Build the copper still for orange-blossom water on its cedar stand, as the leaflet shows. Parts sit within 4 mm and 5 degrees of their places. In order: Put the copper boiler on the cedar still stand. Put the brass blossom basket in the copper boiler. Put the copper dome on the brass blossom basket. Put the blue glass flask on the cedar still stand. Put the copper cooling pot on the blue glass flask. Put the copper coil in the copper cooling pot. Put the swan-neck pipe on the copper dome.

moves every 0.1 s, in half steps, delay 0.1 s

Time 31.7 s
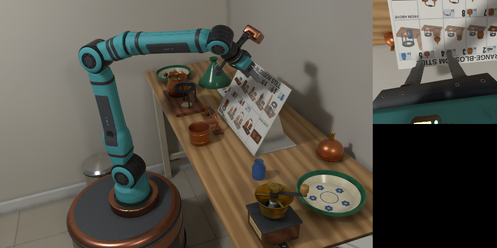C530 R560648582556579527454503589054

R615474410502514492500
R614474412502512494500
R614476412504512495500
R616480412504512495500
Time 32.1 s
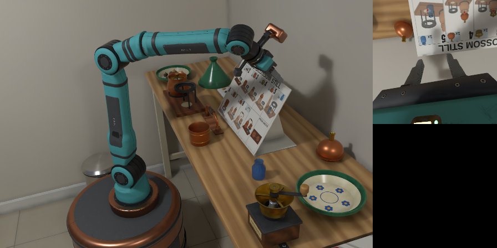C530 R579644568560576524460503592054

R616488412502512494500
R615504416502512494500
R610528421502512494500
R601558431502512494500
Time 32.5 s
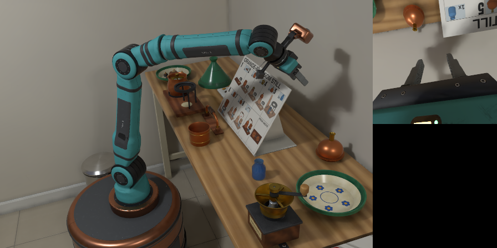C530 R597643554563575521466502594054

R586586445502512494500
R567610463502512494500
R546624478502510494500
R530634490502510494500
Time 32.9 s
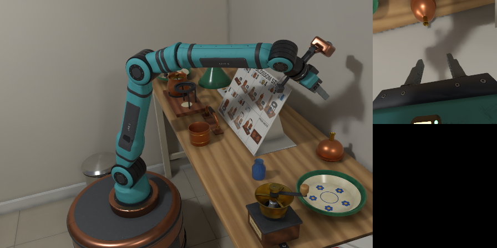C530 R610655546566573519471501596054

R519634497502510494500
R514626502
R510610503501506498500
R508590502501506498500
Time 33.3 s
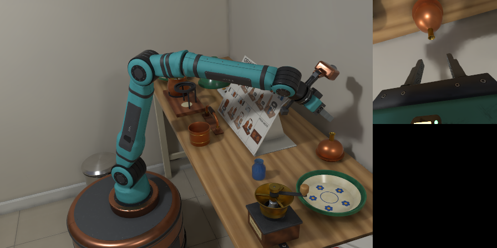C530 R615678545569571516477501597054

R503566503
R501544502
R499524502
hold
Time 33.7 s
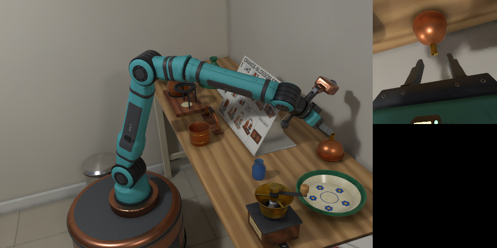C530 R616689545570570515479501598054

hold
hold
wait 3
R497494503
hold
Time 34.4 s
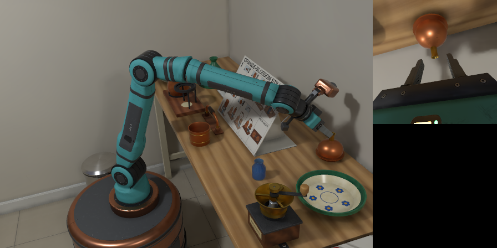C530 R616690545570570514479501598054

hold
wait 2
R510508503
R522518504500502500500
R533532507
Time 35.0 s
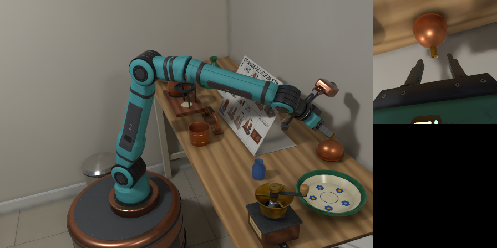C530 R617691545570570514479501598054

R541538510
R537534510500500500500
R529526508
R517516505
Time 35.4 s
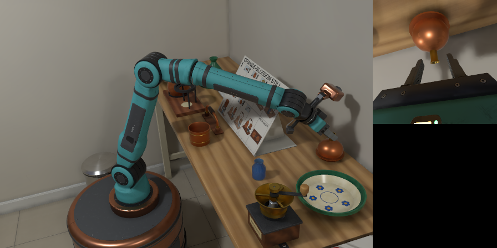C530 R623697546569571514480501598054

hold
hold
hold
R498498501500500500460
